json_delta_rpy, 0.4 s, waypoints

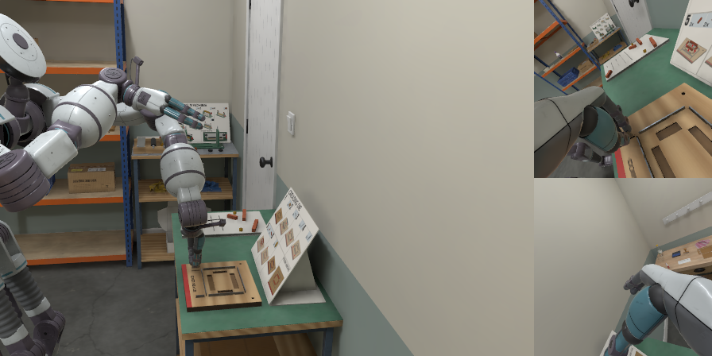R 702 -212 1434, 83 35 -43, 39 -92 2, 119, tips 21 -14 152, 30 130 154, 6 130 155. L 679 -31 876, 0 -2 -100, 26 -97 2, 0, tips 21 -48 153, 33 -65 155, 9 -67 154. Base. Camera 956 -1736 1729, -2 95 -30, 100 3 3

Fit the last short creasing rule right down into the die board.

{"right": {"position": {"x": -0.2, "y": -0.3, "z": 1.0}, "rotation": {"roll": 0.0, "pitch": -0.1, "yaw": 0.0}, "thumb": {"thumb_x": -0.1, "thumb_y": 0.0, "thumb_z": 0.0}}, "left": {"position": {"x": 0.1, "y": -0.1, "z": -2.0}, "rotation": {"roll": -0.4, "pitch": -0.1, "yaw": 0.0}, "thumb": {"thumb_x": 1.9, "thumb_y": -9.9, "thumb_z": -3.0}, "index": {"index_x": -1.0, "index_y": 4.6, "index_z": -1.7}, "middle": {"middle_x": 0.0, "middle_y": 3.6, "middle_z": -1.4}}, "base": {"forward": 0.0, "left": -0.1, "turn_left": 0.0}}
